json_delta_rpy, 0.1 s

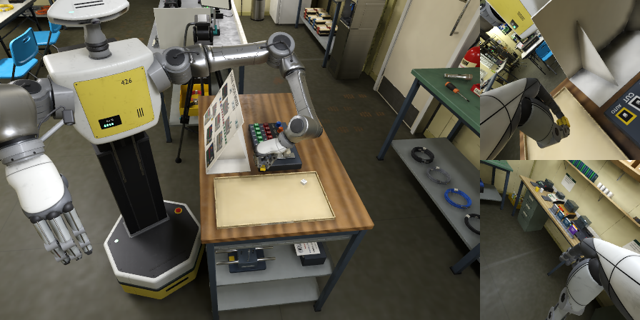R 606 -222 423, 0 0 -100, 100 0 0, 104, tips 9 -10 133, 25 112 135, 7 113 135, -11 113 131. L 441 392 115, 0 -3 -100, 59 80 -3, 4, tips 16 -36 134, 17 -66 135, 7 -48 68, -11 -46 60. Base. Camera 1033 -152 899, -59 43 -69, 57 82 3

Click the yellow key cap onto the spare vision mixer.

{"left": {"position": {"x": -7.1, "y": 7.1, "z": 0.8}, "rotation": {"roll": -0.2, "pitch": 0.0, "yaw": -7.1}, "grip": 0.00}}
